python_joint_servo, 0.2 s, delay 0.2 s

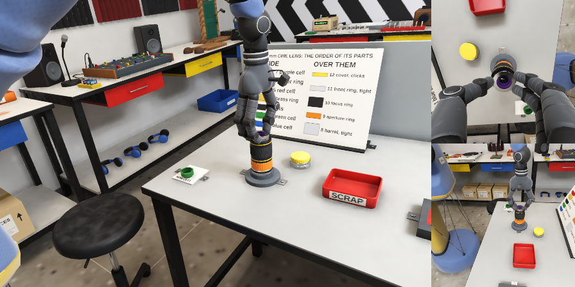R joints -30 128 16 117 -58 21 -17, 631 -502 146, 0 0 -100, -91 41 1, 37, tips 0 -30 176, 15 30 178, -15 29 178. Torso joints 563. Camera -87 -674 468, 83 35 -43, 33 -93 -12
arm.servo_j([-0.518, 2.238, 0.286, 2.038, -1.013, 0.360, -0.302])
arm.gripper.move(0.037)
arm.move_thumb(0.000, -0.030, 0.176)
arm.move_index(0.015, 0.030, 0.178)
arm.move_middle(-0.015, 0.029, 0.178)
torso.move(0.563)

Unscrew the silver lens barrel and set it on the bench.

arm.servo_j([-0.499, 2.287, 0.223, 2.046, -0.944, 0.376, -1.057])
arm.gripper.move(0.022)
arm.move_thumb(0.000, -0.011, 0.170)
arm.move_index(0.015, 0.014, 0.173)
arm.move_middle(-0.015, 0.014, 0.173)
